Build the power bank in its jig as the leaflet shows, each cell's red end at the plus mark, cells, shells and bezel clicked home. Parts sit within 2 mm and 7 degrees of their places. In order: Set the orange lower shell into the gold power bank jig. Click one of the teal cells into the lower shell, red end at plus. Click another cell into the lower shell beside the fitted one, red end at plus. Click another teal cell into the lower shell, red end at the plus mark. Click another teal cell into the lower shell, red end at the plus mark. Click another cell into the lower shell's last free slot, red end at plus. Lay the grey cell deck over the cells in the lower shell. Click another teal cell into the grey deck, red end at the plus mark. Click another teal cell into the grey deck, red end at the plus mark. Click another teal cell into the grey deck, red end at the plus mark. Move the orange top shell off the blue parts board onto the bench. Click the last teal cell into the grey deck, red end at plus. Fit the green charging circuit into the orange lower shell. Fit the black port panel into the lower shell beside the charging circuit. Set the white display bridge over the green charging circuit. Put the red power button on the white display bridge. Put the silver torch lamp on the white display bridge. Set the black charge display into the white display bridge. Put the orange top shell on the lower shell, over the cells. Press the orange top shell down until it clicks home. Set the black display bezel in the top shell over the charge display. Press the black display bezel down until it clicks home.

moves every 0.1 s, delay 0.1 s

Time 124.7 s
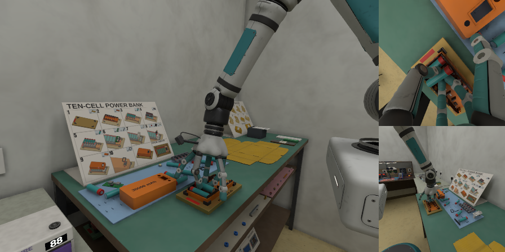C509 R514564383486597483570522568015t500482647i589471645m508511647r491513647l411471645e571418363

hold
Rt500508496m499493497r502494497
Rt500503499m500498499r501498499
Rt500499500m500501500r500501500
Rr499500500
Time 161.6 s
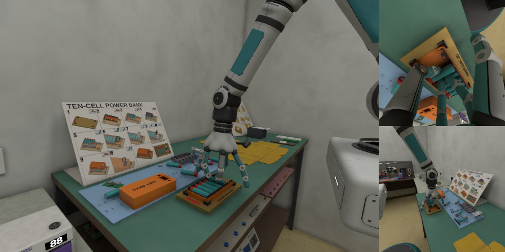C509 R525564393491599489441486420017t500481648i590471645m509513646r490512646l411471645e575417365

Rt500497499i513496492m505506501r497505501l487496493
Rt500499499i513496492m504506501r497505501l487496492
Rt500501499i512496491r497505501l488496491
Rt500501500i510497492m503504502l490496492
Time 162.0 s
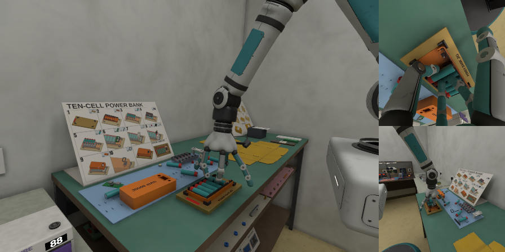C509 R525563393491599489441486420026t500478646i604466637m513517646r488515646l398467638e575417365

R501498500m502503502r498504502l492497494
R503492502502501499500
R505486504504503497500m501501501r500500501l497499498
R507488507507504494500i504499496m498498500r501498500
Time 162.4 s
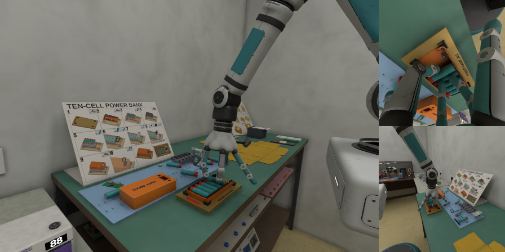C509 R525561394492599491440488421031t500479647i609465633m515520647r486520647l388464630e577416363

R507496509508505493500m498497499
R504503507506504495500m498497499
R502506502i502499498
R502507500
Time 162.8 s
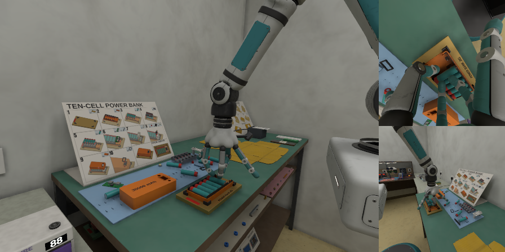C509 R527561397500600500435500424027t500479647i609465633m513518647r487517647l389464631e576416362

R502508500
R502509500i504499496r500501500
R501509500
Rr500502501
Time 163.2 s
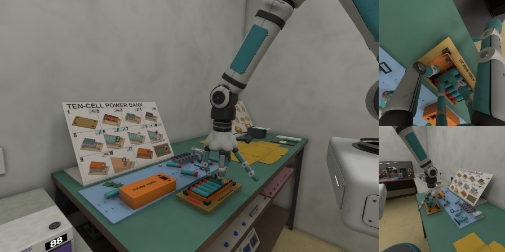C509 R527563397500600500435500424025t500479647i609464632m513516646r488516646l389464631e575417363

R502506500i502499498
Rm499503502r500504502
hold
Ri504499496
Rm499504503r500505503
R502505501t500498500m501506503r499507503
R502500501t500494500m503510503r496511503
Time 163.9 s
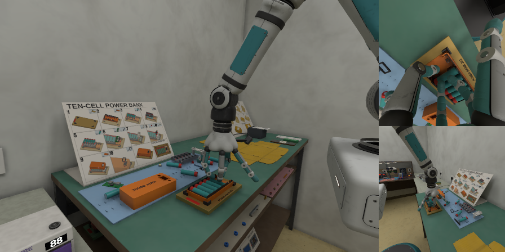C509 R527563397499600500435499424025t500478647i610464632m513516646r487515646l389464631e575417363

R501495502500501499500t500491500m506514503r493515502
R498492508501506500500t500489500m510517502r490518501
R494492517501511500500t500489500m509511499r491512499
R491495525501516500500t500489500m507506498
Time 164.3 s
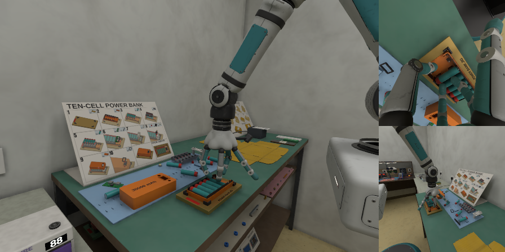C509 R526560401500600501429500430057t500466647i610464632m520531648r479532647l389464631e575417363

R489498531501521500500t500489500m506505499r495504500
R488499534501523500500t500489500m506506500r494505500
R488499535501523501500t500490500m505507500r494506500
R488499534501523501500t500494500
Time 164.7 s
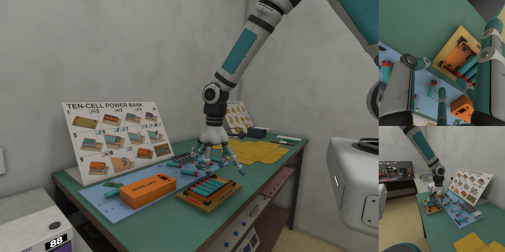C509 R520560415500600501410501456077t500453647i610464632m527538647r472538647l389464631e571420370

R488499534502523500500
R488499534502522499500m501501500
R487499534502522500500
R487499534501523500500
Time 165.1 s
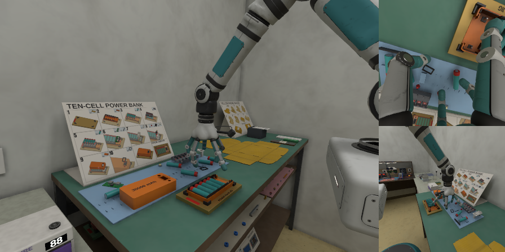C509 R515560429501600503401502488083t500450647i610465632m529540647r470541647l389464631e567426377

R488499534501523500500
R487500534502523500500
R487499534502523500500
R487499534501523499500
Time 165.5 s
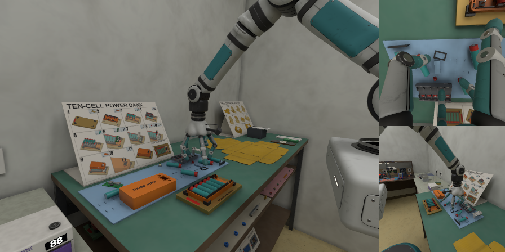C509 R509560444503600504403502523083t500450647i610465632m529540647r470541647l389464631e563433385

R488499534501522499500
R488500533501522500500
R489499531501521500500
R491500526501517499500
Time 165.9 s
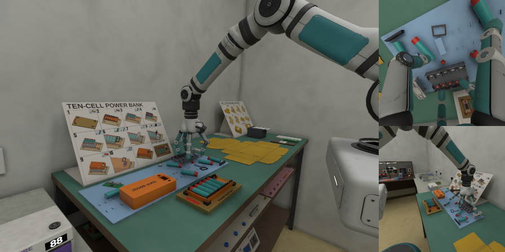C509 R504560457505600503414503550083t500450647i610465632m529540647r470541647l389464631e558443393

R492501520501513499500
R495503511501508500500
R499505505
R501504501500501501500
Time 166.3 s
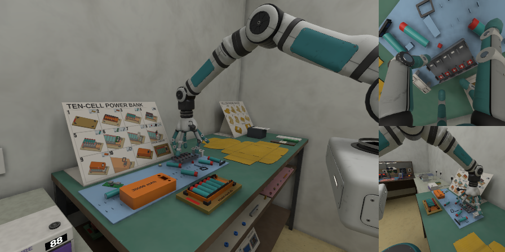C509 R501561464507600503423504564083t500450647i610465632m529540647r470541647l389464631e556449396

hold
hold
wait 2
R500505500
R500511500
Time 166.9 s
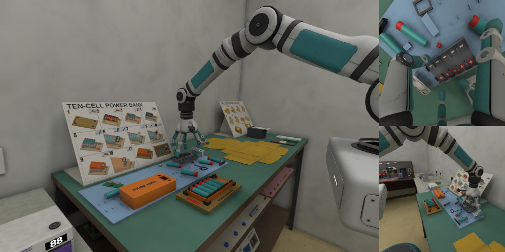C509 R501562465507600503424503565083t500450647i610465632m529540647r470541647l389464631e556450397

R501513500
R501509500
R501505500
hold
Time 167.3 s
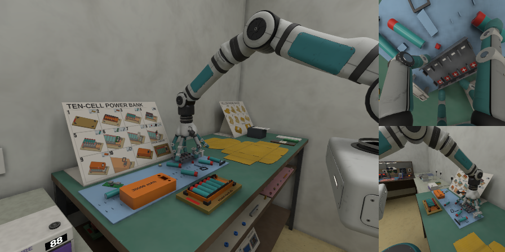C509 R501567465507600503424503565083t500450647i610465632m529540647r470541647l389464631e555452398

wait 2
Rt500504500m498497500r502497500
Rt500505500m497496500r503496500
Rt500505500m497496500r503496500
Rt500501500m499499500r503496500
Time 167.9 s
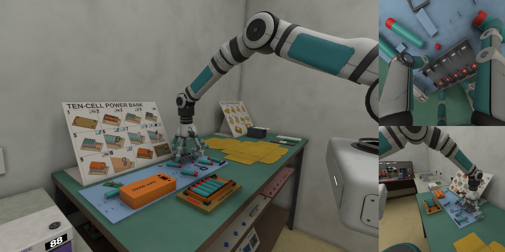C509 R501567465507600503424503564077t500453647i610465632m527538647r473538647l389464631e555452398

Rt500503499i503499497m499498499r501498499l499500499
Rt500505499i500500499m498496499r502497499l502500501
Rt500506499i498500501l503501503
Ri498501502l503501503
Ri499500500
